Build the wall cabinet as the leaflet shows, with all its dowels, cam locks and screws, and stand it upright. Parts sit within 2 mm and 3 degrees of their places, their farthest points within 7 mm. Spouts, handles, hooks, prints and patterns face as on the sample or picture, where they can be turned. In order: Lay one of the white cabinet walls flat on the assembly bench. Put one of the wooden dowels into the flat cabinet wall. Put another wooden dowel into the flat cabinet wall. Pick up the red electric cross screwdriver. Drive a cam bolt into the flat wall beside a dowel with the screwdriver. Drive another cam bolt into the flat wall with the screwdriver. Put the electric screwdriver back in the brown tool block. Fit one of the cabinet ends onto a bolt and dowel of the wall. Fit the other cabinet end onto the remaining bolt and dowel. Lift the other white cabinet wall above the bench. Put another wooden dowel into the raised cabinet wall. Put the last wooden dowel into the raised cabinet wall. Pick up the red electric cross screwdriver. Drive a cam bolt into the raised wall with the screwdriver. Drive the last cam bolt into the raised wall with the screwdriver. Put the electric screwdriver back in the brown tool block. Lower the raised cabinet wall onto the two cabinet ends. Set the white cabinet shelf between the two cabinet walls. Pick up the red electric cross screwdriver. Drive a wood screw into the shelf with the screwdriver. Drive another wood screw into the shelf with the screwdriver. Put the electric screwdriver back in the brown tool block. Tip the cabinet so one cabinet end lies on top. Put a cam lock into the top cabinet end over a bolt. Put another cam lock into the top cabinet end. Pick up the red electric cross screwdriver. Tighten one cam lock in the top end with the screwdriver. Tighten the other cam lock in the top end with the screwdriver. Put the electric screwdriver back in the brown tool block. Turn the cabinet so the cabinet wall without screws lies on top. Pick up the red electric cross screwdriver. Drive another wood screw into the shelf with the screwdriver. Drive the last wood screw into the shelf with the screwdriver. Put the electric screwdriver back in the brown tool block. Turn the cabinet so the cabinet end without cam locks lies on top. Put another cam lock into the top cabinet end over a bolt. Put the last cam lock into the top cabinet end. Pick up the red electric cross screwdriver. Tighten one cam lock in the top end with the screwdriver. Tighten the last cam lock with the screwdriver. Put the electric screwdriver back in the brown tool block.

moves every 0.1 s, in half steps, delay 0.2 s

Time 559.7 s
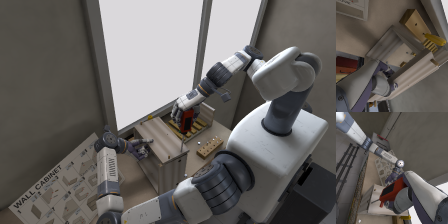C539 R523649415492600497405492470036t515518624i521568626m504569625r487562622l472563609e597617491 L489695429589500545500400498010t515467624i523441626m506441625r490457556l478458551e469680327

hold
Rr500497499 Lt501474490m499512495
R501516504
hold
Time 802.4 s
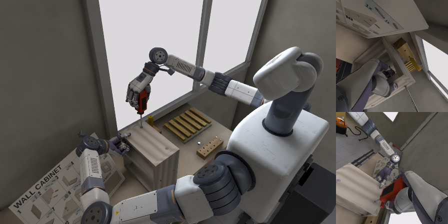C539 R476656452495600495429493430036t514518624i521569625m505570625r487562621l472588610e567643476 L463695438571494570496400495010t515467624i524442625m506442625r490457556l478458551e461668327

hold
R497496503
Rr500501500
hold
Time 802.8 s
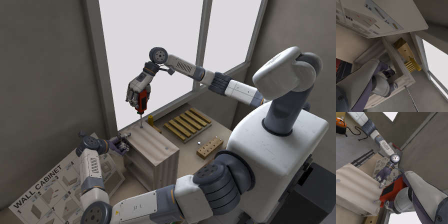C539 R476656452495600495428493431036t515518624i521569625m505570625r487562622l472588610e567643476 L462696438571494570496400495010t515467624i524442625m506442625r490457556l478458551e461668327

hold
R510480487r501499499
R525464471e513486513
R550466445e528494521
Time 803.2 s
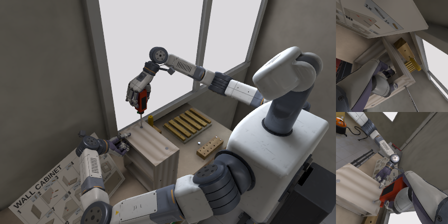C539 R477655452495600495428493431036t515518624i521569625m505570625r487562621l472588610e567643476 L462696438571494570496400495010t515467624i524442625m506442625r490457556l478458551e461668327

R571484425500500497500
R580498412
R580500412
R580500412
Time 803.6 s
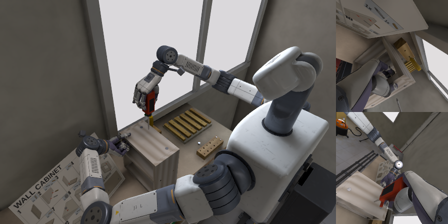C539 R488650440496600495428494431036t515518624i521569625m505570625r488562621l472588610e572642480 L462695438571494570496400495010t515467624i524442625m506442625r490457556l478458551e461668327

R576500416
R558514436
R533526462
R511522485
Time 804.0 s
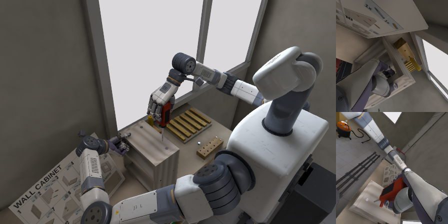C539 R504650423496600495428494431036t515518624i521569625m505570625r488562621l472588610e578646482 L462695438571494570496400495010t515467624i524442625m506442625r490457556l478458551e461668327

hold
hold
hold
hold
hold
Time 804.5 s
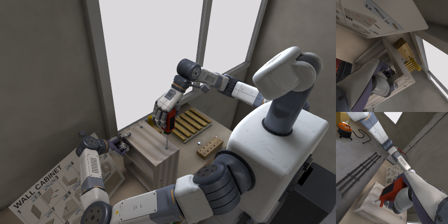C539 R507654419496600495428494431036t515518624i521569625m505570625r488562621l472588610e580649482 L462695438571494570496400495010t515467624i524442625m506442625r490457556l478458551e461668327

hold
hold
R495500504
R495502504
R497504503500502500500
R497506503
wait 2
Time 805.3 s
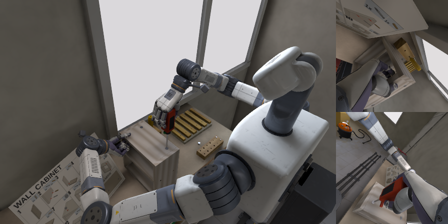C539 R507654419496600495428494431036t515518624i521569625m505570625r488562621l472588610e580649482 L462695438571494570496400495010t515467624i524442625m506442625r490457556l478458551e461668327

hold
R497500500
hold
R497502500
R496504501
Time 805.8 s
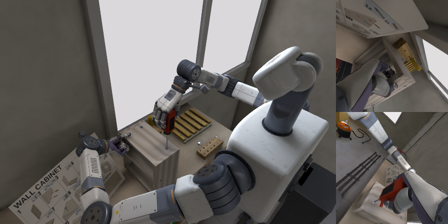C539 R507655419496600495428494431036t515518624i521569625m505570625r488562621l472588610e580650483 L462695438571494570496400495010t515467624i524442625m506442625r490457556l478458551e461668327

R496504501
R497504503
R497504503
R497504503
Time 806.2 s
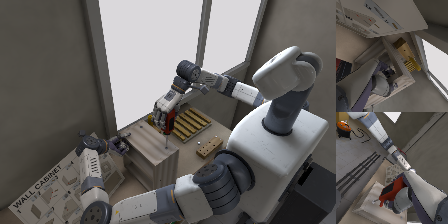C539 R507655419496600495428494431036t515518624i521569625m505570625r488562621l472588610e580650482 L462695438571494570496400495010t515467624i524442625m506442625r490457556l478458551e461668327

R497504503
R497504503t505534490i499477492m499484494r500500501
hold
hold
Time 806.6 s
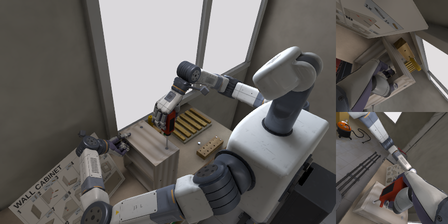C539 R507656419496600495428494431036t515518624i521569625m505570625r488562621l472588610e580650482 L462695438571494570496400495010t515467624i524442625m506442625r490457556l478458551e461668327

Rt504534490r500502501
hold
Rr500503501
hold
hold
R497504503
hold
R497506503
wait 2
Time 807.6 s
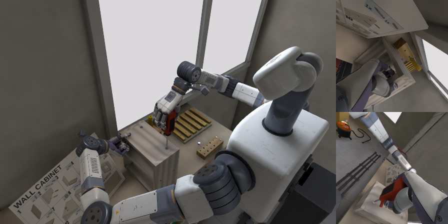C539 R507656419496600495428494431036t516518624i521569625m503569625r487562622l472588610e581651482 L462695438571494570496400495010t515467624i524442625m506442625r490457556l478458551e461668327

R495510504
R495512504
R497514505
R497516505t503534490
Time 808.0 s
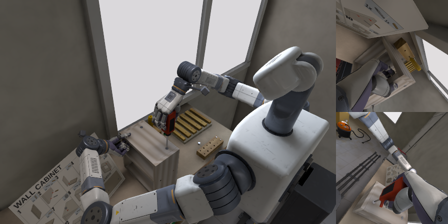C539 R507656419496600495428494431036t516518624i521569625m503569625r487562622l472588610e581651482 L463695438571494570496400495010t515467624i524442625m506442625r490457556l478458551e461668327

hold
hold
R495516504
Rr500501500
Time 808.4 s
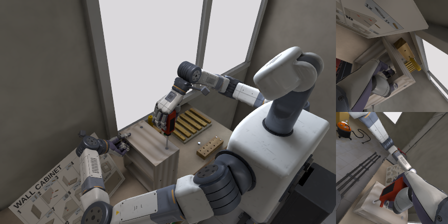C539 R507656419496600495428493431036t514518624i521569625m504570625r487563622l472588610e581651483 L463695438571494570496400495010t515467624i524442625m506442625r490457556l478458551e461668327

hold
hold
Rr500499500
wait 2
R495512504
R495506504502500499500t506534490r500501500 Lt502461480i498509497m500508497
R495504504500500500500
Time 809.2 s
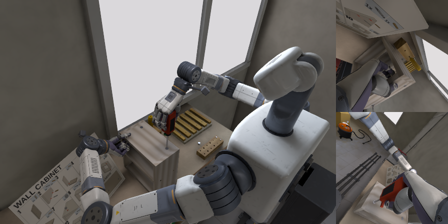C539 R507656419496600495428493430036t514518624i521569625m504570625r487562622l472588610e581651482 L463695438571494570496400495010t515467624i524442625m506442625r490457556l478458551e461668327

R495500504
R495496504
R496494501r500499500
R496494501
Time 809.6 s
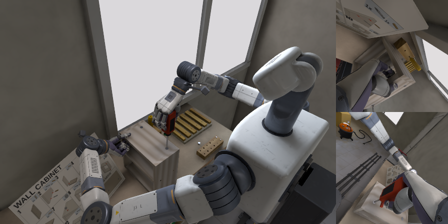C539 R507656419496600494429493430036t515518624i521569625m504570625r487562622l472588610e581651482 L462695438571494570496400495010t515467624i523442625m506442625r490457556l478458551e461668327

Rr500501500
Rr500503501
hold
Rt503534490r500501500
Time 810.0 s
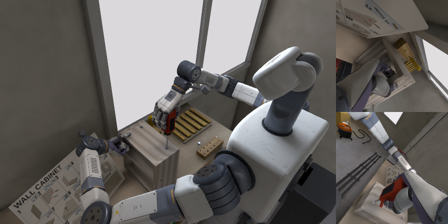C539 R507655419496600495428493430036t516518624i521569625m503569625r487562622l472588610e580650482 L462695438571494570496400496010t514467624i523442625m506442625r490457556l478458551e461668327

R492490509499504498500 L499520498t500479492i499505498m500504498
R482470523499508498500 L499514498t499500500i500501500m500501500
R464464548500518500500 L499510498500500500500t500502500i500498500m500498500
R448476575500530500500 L499502498t500502499i500495500m500495500
R438494594500540500500 L500498500t501507499i500488500m500489500r500501502l500501501
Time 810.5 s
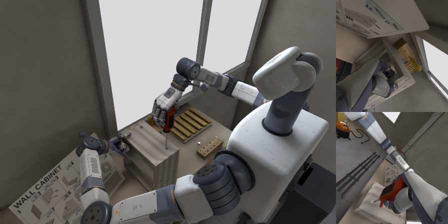C539 R505652422496600494426493433036t516518624i521569625m503569625r487562621l472588610e580649483 L462696438571494570496400496013t514471625i523442625m506442625r490457556l478458551e461668327

R437500599500542500500 L502496499t501510499i500488500m500488500r500503503l501502505
R437500597501542502500 L490498488t501508500r500502506l500501503
R434498596501542502500e493478501 L470502467t500502500r500501504l501501506
R433498595503542500500e489476499 L454506455t500499501i500498501l501501504
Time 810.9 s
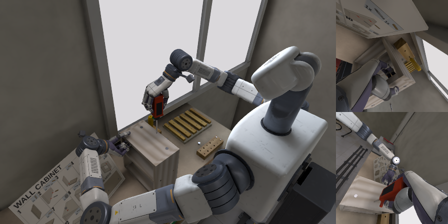C539 R493651440495600495411494454036t516518624i521569625m503569625r487562621l472588610e580645484 L462695438571494570496400496033t515479624i523430625m506431625r490459558l478460554e461668326

R432498596503542500500e483476496 L454506455r500500502
R436506592500542500500e481482493 L469504469m500499500r500500502l500500502
R441514588501542502500 Lr500500502
R451528575501542502500 L497500497r500500502l500500501
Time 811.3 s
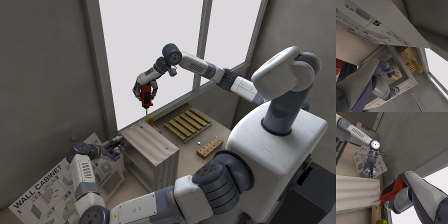C539 R480651458494600498402494481036t516518624i521569625m503569625r487562621l472588610e578641483 L454696430571494570496400496036t515479625i523427626m506428625r490460562l479461558e461667323

R460546562503542500500t502534490m501484493 Lr500500502
R470566546503542500500 Lr500500502
R479586528503542500500
R487602516501542502500
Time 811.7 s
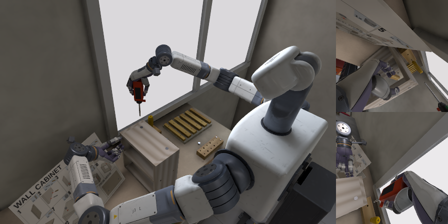C539 R471657473494600499401494509036t515518624i521569625m503569625r487562621l472588610e574640481 L454696429571494570496400496037t515479625i523427626m506428625r490460565l478461559e461667322

R492612509501542502500
R495616507500540500500
R495614504500540500500e496550480
R497602503500534500500e493544480
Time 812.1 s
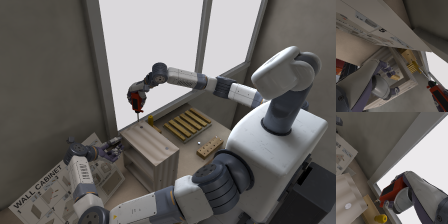C539 R468678477494600502407494537036t515518624i521569625m504569625r487562621l472588610e574649479 L453696429571494570496400496037t515479625i523427626m506428625r490460566l478461559e461666322

R497578503503522500500e496534483
R498548501503512500500e498522488
hold
R502502499
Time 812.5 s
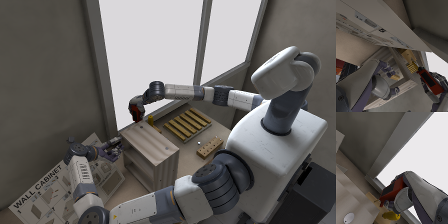C539 R467696478495600503416494555036t515518624i521569625m504569625r487562621l472588610e573658475 L453696429571494570496400496037t515479625i523427626m506428625r490460566l478461559e461667322

hold
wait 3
R502496499
R505496496
hold
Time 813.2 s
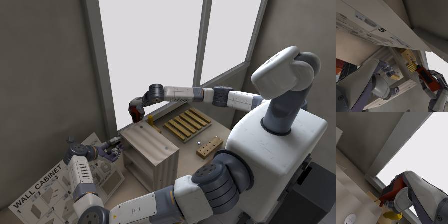C539 R467698478495600504417493556036t515518624i521569625m504569625r487562621l472588610e573660475 L453696429571494570496400496037t515479625i523427626m506428625r490460566l478461559e461667322

Rt501534490
hold
hold
R503506497
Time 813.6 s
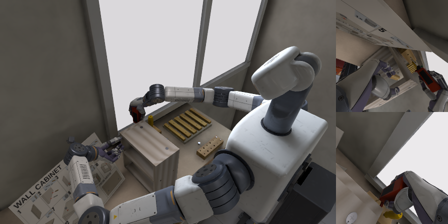C539 R468698477494600504417493556036t515518624i521569625m504569625r487562621l472588610e573660475 L453696429571494570496400496037t515479625i523427626m506428625r490460566l478461559e461667322

R506512498
R506518498
R502516499
R500514500
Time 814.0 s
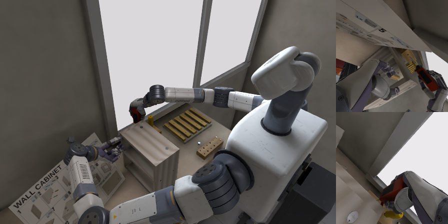C539 R468699477495600504417494556036t514518624i521569625m504569625r487562622l472588610e574660475 L453696429571494570496400496037t515479625i523427626m506428625r490460566l478461559e461667322

R499510498
R502508499
R502506499
R502504499
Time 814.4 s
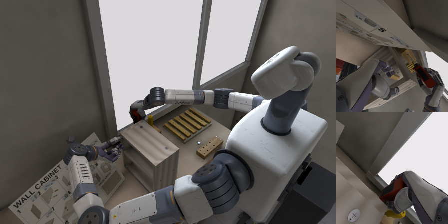C539 R468702477494600504417493556036t514518624i521569625m504569625r487562622l472588610e574662474 L453696429571494570496400496037t515479625i523427626m506428625r490460566l478461559e461667322

R500502500
hold
hold
hold
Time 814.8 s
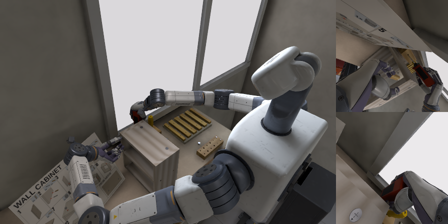C539 R469704477495600504417493556036t514518624i521569625m504569625r487562622l472588610e574663474 L453696429571494570496400496037t515479625i523427626m506428625r490460566l478461559e461667322

R502502499
R502508499
R502514499
R500518500
R500526500
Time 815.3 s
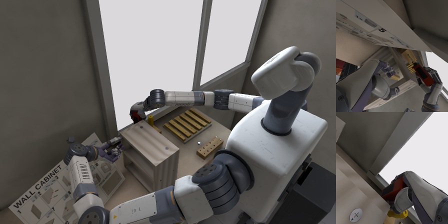C539 R469705477495600504417493556036t514518624i521569625m504569625r487562622l472588610e574663474 L453696429571494570496400496037t515479625i523427626m506428625r490460566l478461559e461667322

R500532500
R502538499
R502538499
R502534499
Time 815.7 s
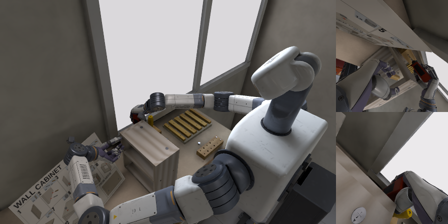C539 R468710477495600503417494556036t514518624i521569625m504569625r487562622l472588610e574665473 L453696429571494570496400496037t515479625i523427626m506428625r490460566l478461559e461667322

R502526499
R503518500e499502498
R502512499e500498500
R502506499
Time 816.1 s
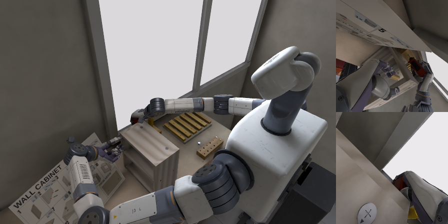C539 R468717477494600504417493556036t514518624i521569625m504570625r487562622l472588610e575669471 L453696429571494570496400496037t515479625i523427626m506428625r490460566l478461559e461667322

R502502499
Rt503533490m501483493r501500500
hold
hold
